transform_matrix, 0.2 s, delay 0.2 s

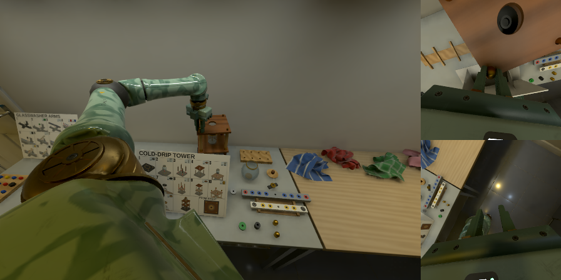R 334 -397 501, 38 0 -92, 0 -100 0, 34. L 393 528 305, 1 0 -100, 30 -95 0, 19. Base. Head 51 40. Camera 83 64 704, 48 60 -64, 78 -63 0
right matrix: 0.923 -0.004 0.384 0.334 -0.005 -1.000 0.000 -0.397 0.384 -0.002 -0.923 0.501; gripper: 0.034
left matrix: 0.954 0.300 0.008 0.393 0.300 -0.954 0.002 0.528 0.008 0.000 -1.000 0.305; gripper: 0.019
base: 0.000 0.000 0.000
head: 0.893 0.703

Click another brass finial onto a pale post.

right matrix: 0.924 -0.004 0.383 0.335 -0.004 -1.000 -0.002 -0.395 0.383 0.000 -0.924 0.502
left matrix: 0.954 0.301 -0.001 0.393 0.301 -0.954 -0.001 0.529 -0.001 0.001 -1.000 0.301; gripper: 0.000
